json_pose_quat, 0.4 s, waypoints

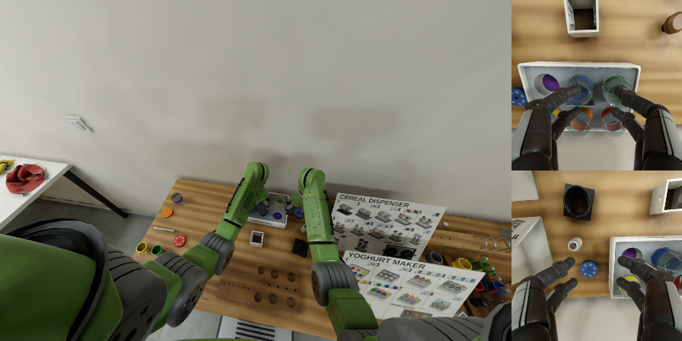R 498 -126 143, 0 0 -100, 4 100 0, 62, tips 18 -39 147, 18 39 146, -18 39 146, -18 -39 147. L 520 73 120, 0 0 -100, 5 100 0, 47, tips 18 31 147, 18 -32 147, -18 -31 146, -18 31 147. Base. Camera 110 11 880, 63 10 -77, 16 -99 0
{"right": {"position": [0.498, -0.126, 0.143], "rotation": [0.001, -0.019, -1.000, -0.001], "gripper": 0.062, "thumb": [0.018, -0.039, 0.147], "index": [0.018, 0.039, 0.146], "middle": [-0.018, 0.039, 0.146], "ring": [-0.018, -0.039, 0.147]}, "left": {"position": [0.520, 0.073, 0.120], "rotation": [0.001, 0.025, 1.000, 0.001], "gripper": 0.047, "thumb": [0.018, 0.031, 0.147], "index": [0.018, -0.032, 0.147], "middle": [-0.018, -0.031, 0.146], "ring": [-0.018, 0.031, 0.147]}, "base": [0.000, 0.000, 0.000]}

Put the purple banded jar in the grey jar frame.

{"right": {"position": [0.499, -0.125, 0.143]}, "left": {"position": [0.517, 0.225, 0.129], "rotation": [0.000, 0.025, 1.000, 0.002], "thumb": [0.019, 0.031, 0.147]}}
